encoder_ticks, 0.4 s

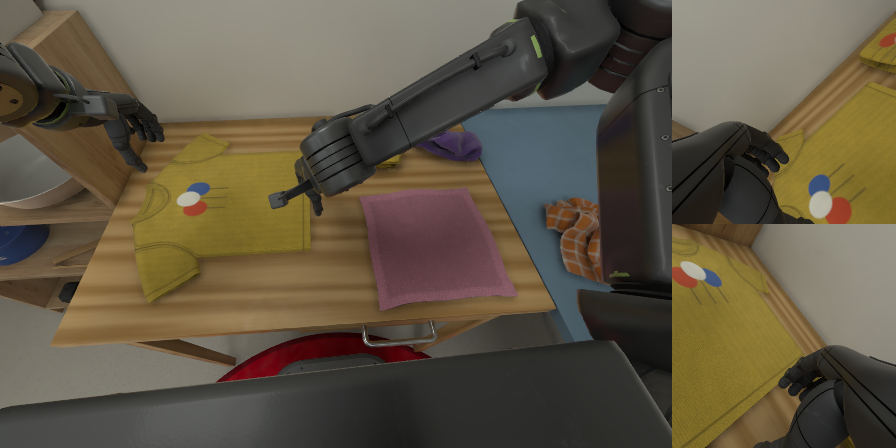R joints 116 21 -117 126 59 -63 100, 430 9 881, 0 0 -100, 96 29 0, 55, tips 12 6 104, 18 73 106, 3 73 105, -10 74 102, -23 75 92. L joints 138 69 -125 127 79 -66 56, 470 256 982, 0 -1 -100, -100 6 0, 55, tips 12 -6 104, 18 -73 105, 3 -73 105, -10 -74 102, -23 -75 92. Torso joints 604. Base. Head -6 57. Camera 123 -6 1265, 54 -5 -84, -10 -100 0
3366,2285,721,3484,2724,1331,3185,55,12,6,104,18,73,106,3,73,105,-10,74,102,-23,75,92,3615,2834,623,3490,2942,1303,2682,55,12,-6,104,18,-73,105,3,-73,105,-10,-74,102,-23,-75,92,604,0,0,2048,1983,2700

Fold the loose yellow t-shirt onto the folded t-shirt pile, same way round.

3333,2241,715,3455,2696,1323,3217,55,13,5,104,18,73,106,3,73,105,-10,74,102,-23,76,91,3538,2951,620,3520,2851,1326,2618,55,12,-5,104,18,-73,105,3,-74,105,-10,-73,102,-23,-76,91,604,0,0,2048,1983,2698
